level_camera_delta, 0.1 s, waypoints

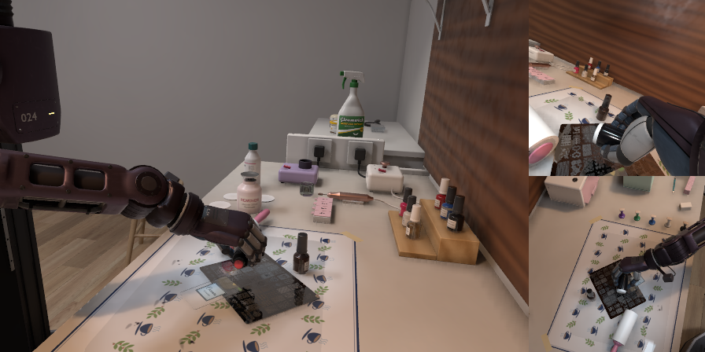R -24 302 584, 31 87 38, 95 -28 -12, 27, tips 14 17 105, 17 57 105, 3 57 106, -11 54 103, -23 53 92. Camera 1109, 1 28 96, 100 -3 0

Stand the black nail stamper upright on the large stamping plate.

R504478500465498501486t500516496i500491498m500495499r500497499l499500500
